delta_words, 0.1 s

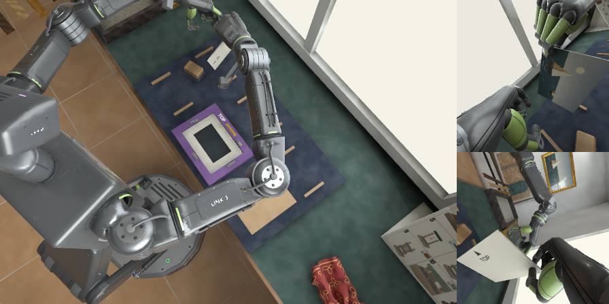R 2 797 640, 16 74 66, -73 -36 58, 0, tips 18 38 106, 19 51 108, 6 45 63, -10 42 56, -22 42 51. L -82 878 720, 12 97 -21, -98 8 -18, 24, tips 16 -20 108, 16 -74 108, 6 -43 74, -10 -40 66, -21 -39 59. Base. Camera 1042, -1 95 31, 100 1 0

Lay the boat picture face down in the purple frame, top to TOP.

R left 9 up 5 near 24 tipaway 5 ccw 4 tipright 4t502516491i503485489m500500500r500500500l500500500 L right 4 up 21 near 26 tipnear 2 cw 2 close 5t500497499i500503500m500500501r500500501l501501499 B500500500
